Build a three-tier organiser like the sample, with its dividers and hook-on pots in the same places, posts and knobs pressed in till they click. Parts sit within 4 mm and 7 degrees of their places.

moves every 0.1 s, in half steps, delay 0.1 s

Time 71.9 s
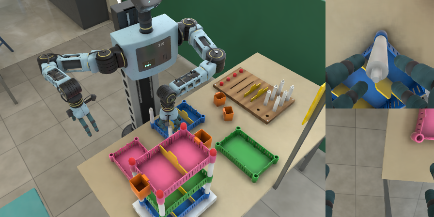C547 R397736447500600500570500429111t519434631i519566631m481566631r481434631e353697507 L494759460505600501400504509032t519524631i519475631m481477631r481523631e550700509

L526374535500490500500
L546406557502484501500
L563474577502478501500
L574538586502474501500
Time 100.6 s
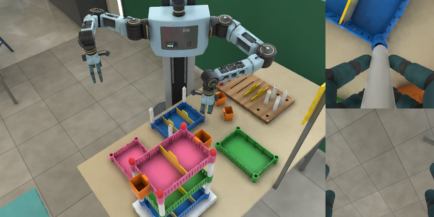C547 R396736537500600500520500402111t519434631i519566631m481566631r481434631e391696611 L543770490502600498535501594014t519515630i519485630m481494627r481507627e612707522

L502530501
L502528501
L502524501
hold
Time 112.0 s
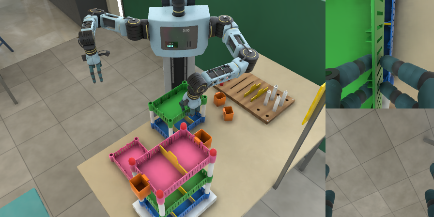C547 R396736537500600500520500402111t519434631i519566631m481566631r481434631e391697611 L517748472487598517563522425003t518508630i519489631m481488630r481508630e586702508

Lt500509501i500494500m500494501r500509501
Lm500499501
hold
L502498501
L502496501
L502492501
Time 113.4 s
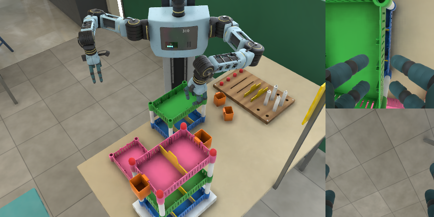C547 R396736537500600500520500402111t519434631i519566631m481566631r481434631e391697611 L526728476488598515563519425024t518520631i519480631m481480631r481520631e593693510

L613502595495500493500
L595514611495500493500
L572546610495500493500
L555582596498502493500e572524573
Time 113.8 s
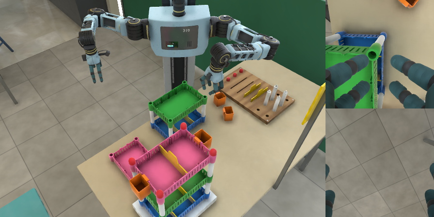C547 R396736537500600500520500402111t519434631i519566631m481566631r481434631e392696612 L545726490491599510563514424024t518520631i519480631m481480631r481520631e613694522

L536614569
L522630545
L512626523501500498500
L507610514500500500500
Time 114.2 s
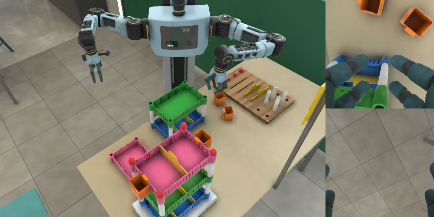C547 R396736537500600500520500402111t519434631i519566631m481566631r481434631e391696611 L553743503494599509563511423024t518520631i519480631m481480631r481520631e623700533

L504584508
L500558506
L500532503
L502514501
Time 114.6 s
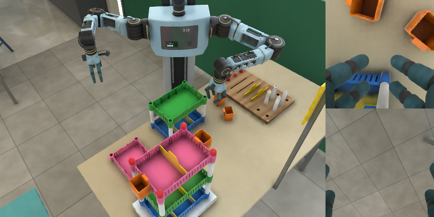C547 R396736537500600500520500402111t519434631i519566631m481566631r481434631e392696611 L553760504494599509563511423024t518520631i519480631m481480631r481520631e624705535

L502504501
hold
hold
R502496501 L500496503
R502486501e498488499 L502486501e500482500
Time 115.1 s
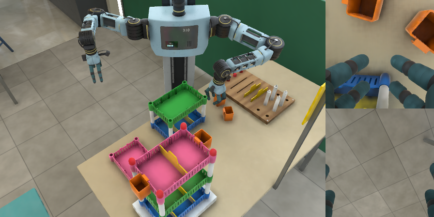C547 R396736537500600500520500402111t519434631i519566631m481566631r481434631e392696611 L553762504494599509563511423024t518520631i519480631m481480631r481520631e624706535

R502470501e498472499 L502470501e500466500
R500452503e500452500 L502452501e500448500
R500440503e500442500 L500440503e500440500
R500428503e498438499 L500430503e501436498
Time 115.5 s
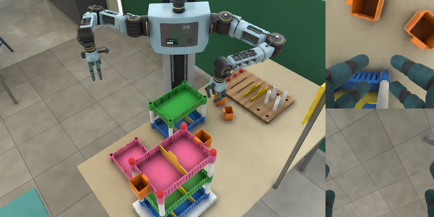C547 R396731537500600500520500402111t519434631i519566631m481566631r481434631e391692611 L553756504494599509563511423024t518520631i519480631m481480631r481520631e624701535

R502434501e498444496 L502434501e500442500
R502438501e498446496 L502438501e500446500
R502444501e498446499 L502444501e500446500
R500444503e500444500 L500444503e500446500
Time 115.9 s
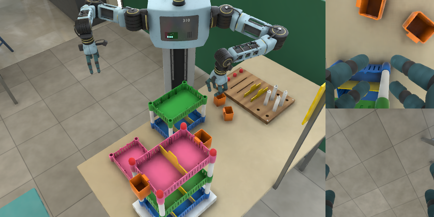C547 R396719536500600500520500402111t519434631i519566631m481566631r481434631e391682611 L553745504494599509563511423024t518520631i519480631m481480631r481520631e625691535

R500444503e500444500 L500444503e500446500
R500444503e500444500 L500446503e500444500
R502448501e500444500 L502450501e500444500
R502460501e502446501 L502460501e500448500
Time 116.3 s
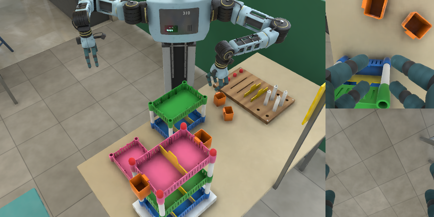C547 R396710536500600500520500402111t519434631i519566631m481566631r481434631e391672611 L553735505494599509563511423024t518520631i519480631m481480631r481520631e624681535

R502474501e502460501 L502474501
Re500482500
hold
hold
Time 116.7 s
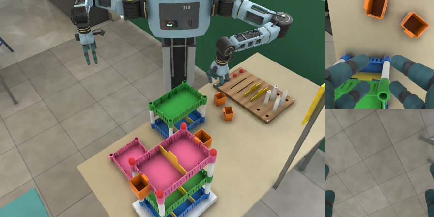C547 R396706536500600500520500402111t519434631i519566631m481566631r481434631e391665611 L553731504494599509563511423024t518520631i519480631m481480631r481520631e624674535

hold
L520506514498500499500t500499500i500501500m500501500r500499500
L542516528t500493498i500512496m500512496r500488496
L573530546497500497500t500497500i500503500m500503500r500497500
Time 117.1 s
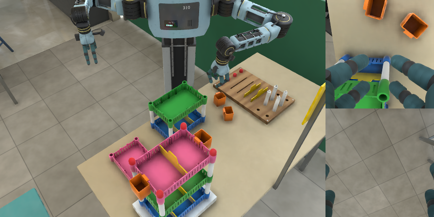C547 R396705536500600500520500402111t519434631i519566631m481566631r481434631e391665611 L554731505494599509563511423024t518520631i519480631m481480631r481520631e625674536

L599542560497500497500t500492497i500513495m500514495r500486495
L614550570494500498500t500502501i500498501m500498501r500502501
L621552573495500496500i500496502m500496502r500505502
L623552575495502496500t500504502
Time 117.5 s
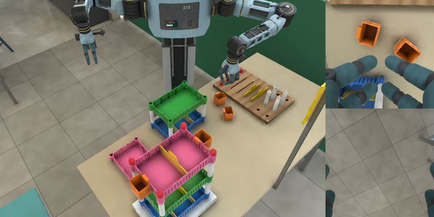C547 R396705536500600500520500402111t519434631i519566631m481566631r481434631e391665611 L572739515495600506564508423010t518515630i519488629m481489629r481511629e634672553

L623552575497502495500t500501501r500504501
L623554575494500495500
L623554575494500495500m500499500e486444616
L623552575e479450603
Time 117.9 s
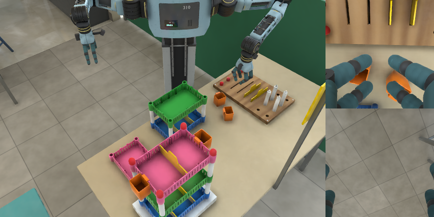C547 R396705536500600500520500402111t519434631i519566631m481566631r481434631e391665611 L593749528497600503563504423017t518517631i519483631m481484631r481517631e637663578

L617552572497500495500
L597556561497500495500
L573562546
R500500500 L543558526
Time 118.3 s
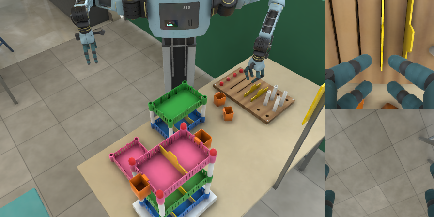C547 R396705537500600500520500402111t519434631i519566631m481566631r481434631e391665611 L612758539499600500563501422017t518517631i519483631m481483631r481517631e634655593

L519550511
L506532502
hold
hold
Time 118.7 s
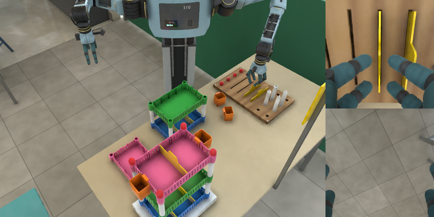C547 R397705537500600500520500402111t519434631i519566631m481566631r481434631e391665611 L616766542499600500563500422017t518517631i519483631m481483631r481517631e635656591

hold
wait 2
L498500499
hold
hold
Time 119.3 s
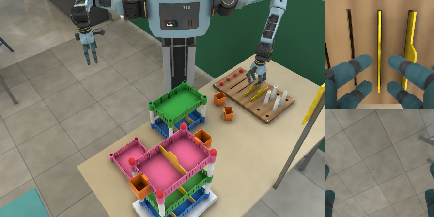C547 R396705537500600500520500402111t519434631i519566631m481566631r481434631e391665611 L616767541500600500563500422017t518517631i519483631m481483631r481517631e635656590

L498498499
hold
hold
hold
L499514502
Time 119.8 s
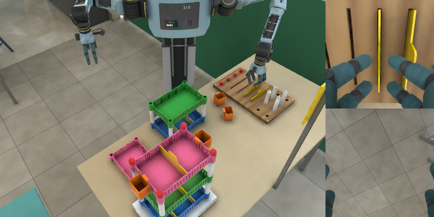C547 R396705537500600500520500402111t519434631i519566631m481566631r481434631e391665611 L616767541500600500563500422017t518517631i519483631m481483631r481517631e635656590

L497528503
L497540503
L499542502
L500538500
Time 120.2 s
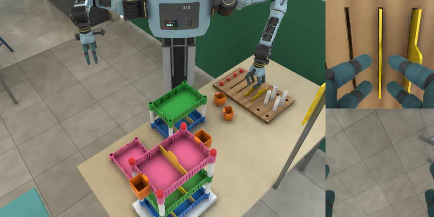C547 R396705537500600500520500402111t519434631i519566631m481566631r481434631e391665611 L615771541500600500563500422017t518517631i519483631m481483631r481517631e636658587

L500532500
hold
L499508502
L499502502
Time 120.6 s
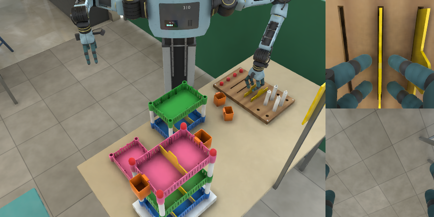C547 R397705537500600500520500402111t519434631i519566631m481566631r481434631e391665611 L615776541500600500563500422017t518517631i519483631m481483631r481517631e637661583

hold
hold
Lt500495500i500505500m500505500r500496500
hold
Lt500495500i500505500m500505500r500496500
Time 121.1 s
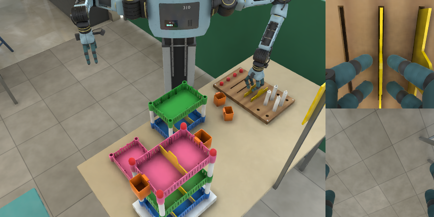C547 R397705537500600500520500402111t519434631i519566631m481566631r481434631e391665611 L615777541500600500563500422013t518515631i519485631m481485631r481515631e637661583

Lt500495500i500505500m500505500r500496500
Lt500495500i500505500m500505500r500496500
Lt500495500i500505500m500505500r500496500
Lt500495500i500505500m500505500r500496500
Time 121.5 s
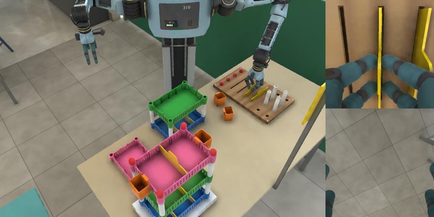C547 R397705537500600500520500402111t519434631i519566631m481566631r481434631e391665611 L615777541500600500563500422001t518509631i519491631m481491631r481511631e637661583

Lt500500499i500501500m500501500r500496501
Lt500500499r500495500
Lt500494498i500508497m500508497r500495498
Lt500490496i500514493m500514493r500490494
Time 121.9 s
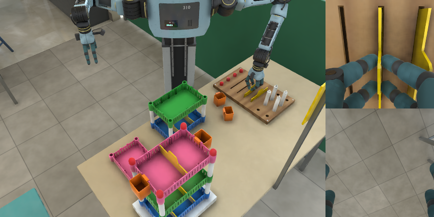C547 R396705537500600500520500402111t519434631i519566631m481566631r481434631e391665611 L615777541500600500563500422001t518508631i519491632m481491632r481508632e637661583

Lt500487494i500519490m500519490r500485491
L500496500t500488495
L500474500i500517491m500517491
L497444497500502500500r500486493e491478542
